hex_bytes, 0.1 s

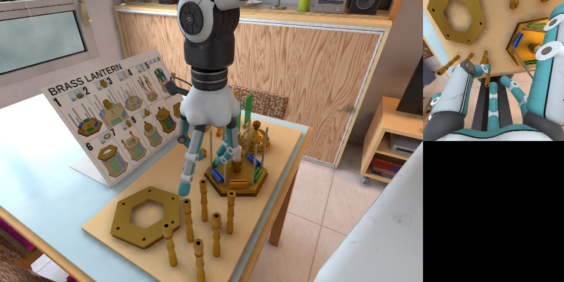R -5 301 379, 0 100 0, 100 0 -6, 28, tips 0 -22 147, 113 -37 129, 13 18 147, -13 18 147, -113 -37 129. Camera 488, -1 58 82, 100 1 0

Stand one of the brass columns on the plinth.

7CF7EE8078057FB7C9D18800800800800800800800800800800800800800800800
